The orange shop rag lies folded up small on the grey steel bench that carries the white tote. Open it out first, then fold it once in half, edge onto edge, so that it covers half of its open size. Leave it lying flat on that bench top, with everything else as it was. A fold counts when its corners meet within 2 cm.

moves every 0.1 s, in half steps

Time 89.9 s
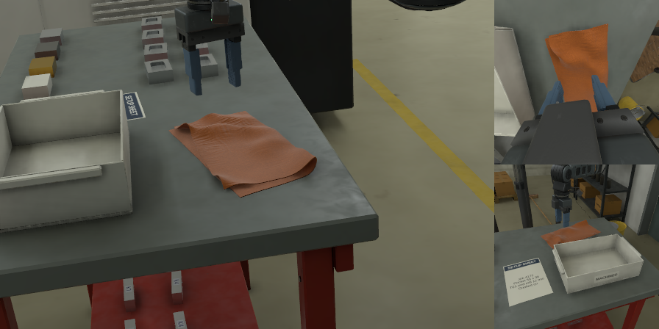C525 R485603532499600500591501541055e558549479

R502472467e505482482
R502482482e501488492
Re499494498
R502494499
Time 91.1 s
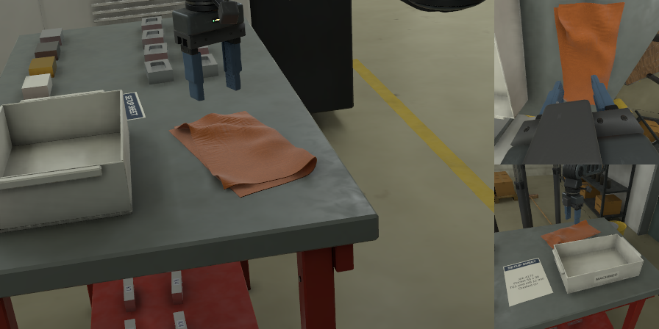C525 R486602520500600500584500554055e561547471

R515516414502446499500e532508438
R514514412500446500500
R514516412500448500500
R514508422500454500500
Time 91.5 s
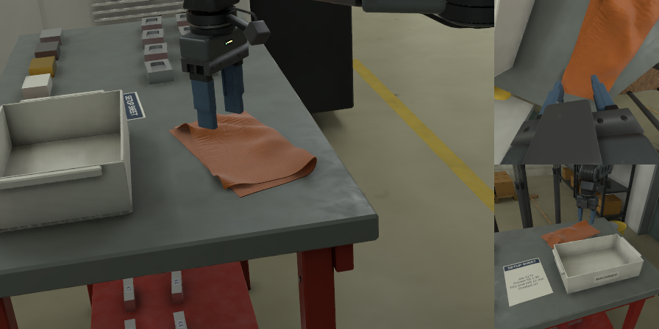C525 R488606500500600500554500584055e567550459

R513510435500460500500
R508506455499472498500
R505502472499484498500
R504500485500492500500
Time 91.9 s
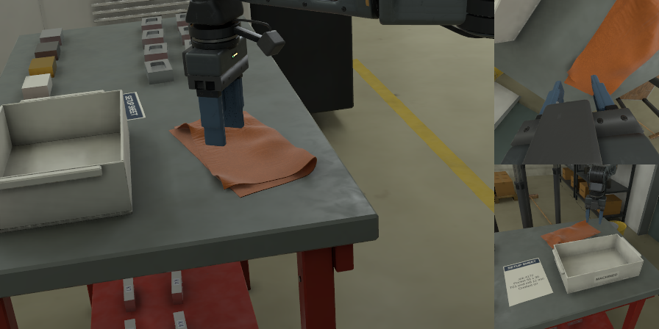C525 R490608492500600500538500592055e571552454

hold
R502498499500498500500
R501496502
hold
hold
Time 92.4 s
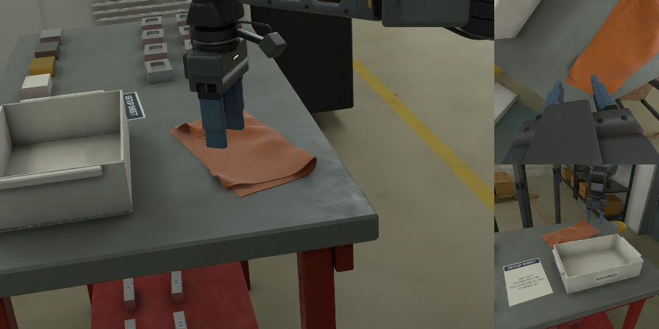C525 R490608491500600500537500593055e571552453

R503530498498508501497
R504562495498516501500e506530498
R503574493500518500500e503532500
R501558494500514500500
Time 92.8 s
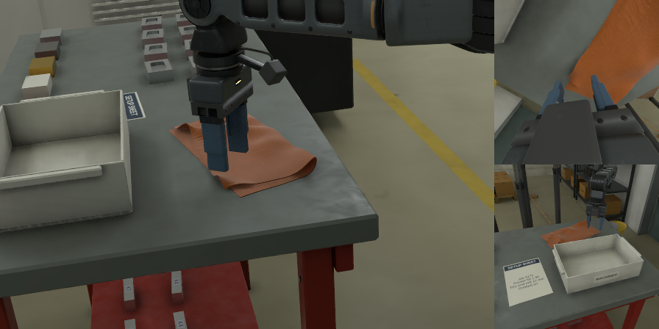C525 R490618490500600500545500589054e572556453

R502544499500508500496
R503528500
R503514500
hold
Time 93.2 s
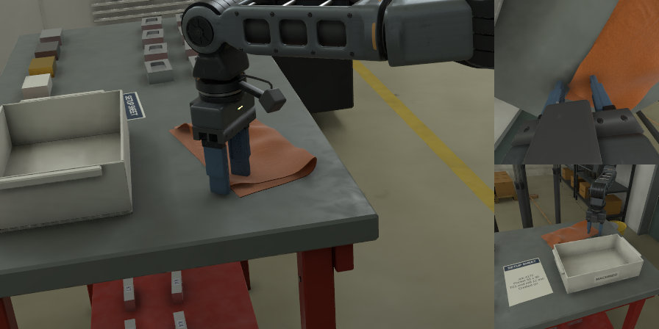C525 R490625490500600500548500588050e572560454

hold
hold
R503500505498500501460
R506502508498500501460
R508502511500500500460
